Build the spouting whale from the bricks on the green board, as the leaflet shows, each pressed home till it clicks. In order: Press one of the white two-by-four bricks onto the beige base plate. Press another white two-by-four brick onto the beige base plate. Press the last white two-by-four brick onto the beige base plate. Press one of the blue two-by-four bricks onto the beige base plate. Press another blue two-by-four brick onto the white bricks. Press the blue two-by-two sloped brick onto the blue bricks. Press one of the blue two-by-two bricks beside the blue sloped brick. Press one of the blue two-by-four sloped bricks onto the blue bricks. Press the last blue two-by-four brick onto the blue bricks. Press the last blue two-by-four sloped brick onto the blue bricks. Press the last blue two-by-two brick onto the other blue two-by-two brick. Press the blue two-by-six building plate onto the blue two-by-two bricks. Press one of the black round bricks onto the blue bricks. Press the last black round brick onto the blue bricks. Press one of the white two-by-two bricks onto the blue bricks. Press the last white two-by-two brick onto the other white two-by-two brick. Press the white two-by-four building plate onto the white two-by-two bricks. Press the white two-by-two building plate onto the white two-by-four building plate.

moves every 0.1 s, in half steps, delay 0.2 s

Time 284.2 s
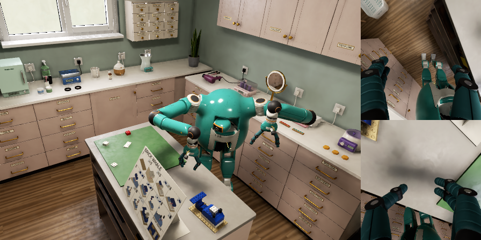C530 R521747543495600502408495540055t500463645i512536646m488536646e470697594 L632711556500600501400500502126t500575645i512426647m488426647e696680583

R388508562
R390508560500498500500
R388508562
R390506563
R390506563
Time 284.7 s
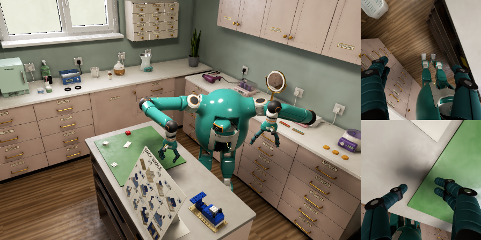C530 R491749560495600501408495539055t500463645i512536646m488536646e453688622 L632711556500600501400500502126t500575645i512426647m488426647e696680583

R388506562
R388506562
R388508562
R388508562
R390506560500498500500
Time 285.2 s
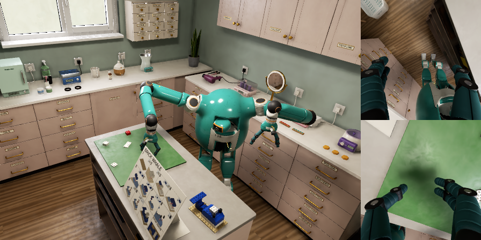C530 R464751576495600501408495539055t500463645i512536646m488536646e453671647 L632711556500600501400500502126t500575645i512426647m488426647e696680583

R388506562
R388508562
R388508562
R388508562
R388508562
